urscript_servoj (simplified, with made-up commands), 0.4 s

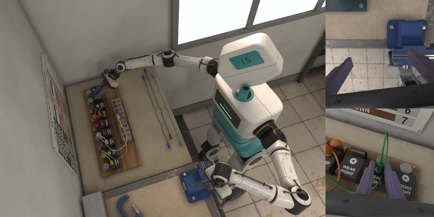R joints 57 58 -55 40 109 -37 -45, 675 -614 72, 79 4 -62, 5 -100 0, 21. L joints 125 61 -102 108 112 -103 48, 399 300 281, 0 0 -100, 0 -100 0, 128. Torso joints 398. Base. Camera 742 540 1576, -22 -48 -85, -89 45 -2
right: servoj([0.9956, 1.0106, -0.9665, 0.6951, 1.8943, -0.6382, -0.7769])
right: rq_move(212)
left: servoj([2.1808, 1.0633, -1.7746, 1.8822, 1.9540, -1.7960, 0.8325])
left: rq_move(0)
set_torso([0.398])
set_base([0.000, 0.000, 0.0000])

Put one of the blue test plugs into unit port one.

right: servoj([1.0408, 1.1868, -1.0179, 0.9619, 1.7746, -0.6898, -0.4742])
left: servoj([2.1804, 1.0643, -1.7748, 1.8825, 1.9535, -1.7956, 0.8318])
set_base([0.000, 0.000, 0.0003])
